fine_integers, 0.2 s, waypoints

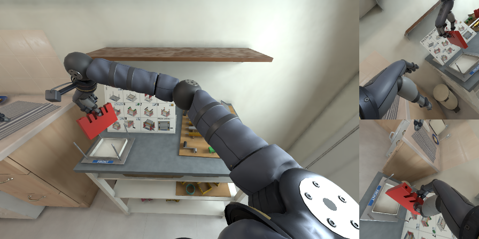R 659 18 238, 7 -22 -97, 79 61 -8, 11, tips 15 35 124, 24 61 125, 6 61 125, -10 43 56, -22 41 51. L 694 321 254, 24 -29 -93, -59 72 -37, 96, tips 15 12 123, 21 -106 124, 4 -106 125, -13 -107 122, -28 -104 102. Base. Head -33 39. Camera 122 -47 537, 65 -43 -63, -55 -84 0
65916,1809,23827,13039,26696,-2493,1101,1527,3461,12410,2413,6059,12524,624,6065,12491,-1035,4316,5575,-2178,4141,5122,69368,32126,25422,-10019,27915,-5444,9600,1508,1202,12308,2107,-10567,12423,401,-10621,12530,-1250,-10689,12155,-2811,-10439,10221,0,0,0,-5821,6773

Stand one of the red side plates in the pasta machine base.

68686,6759,23208,10698,27206,-1687,0,1621,5105,11834,2263,5203,12244,540,5314,12170,-1058,4351,5546,-2133,4136,5123,69330,32110,25442,-10013,27917,-5459,9600,1508,1202,12308,2107,-10566,12423,401,-10619,12530,-1251,-10691,12154,-2810,-10437,10222,0,-1,1,-5803,6775
